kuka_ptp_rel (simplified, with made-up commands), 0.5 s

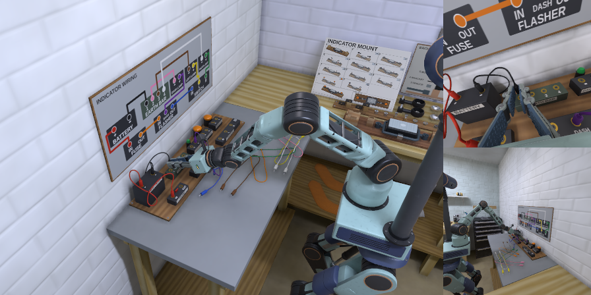R joints -39 48 -34 111 6 -32 27, 726 89 86, 89 -3 -45, -6 -100 -4, 11. Torso joints 340. Base. Camera 147 967 1009, 31 -71 -63, -92 -40 0

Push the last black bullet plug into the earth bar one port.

PTP_REL {A1 0.39, A2 0.90, A3 0.63, A4 -0.03, A5 -0.32, A6 -0.58, A7 0.07}
GRIP(0.0)
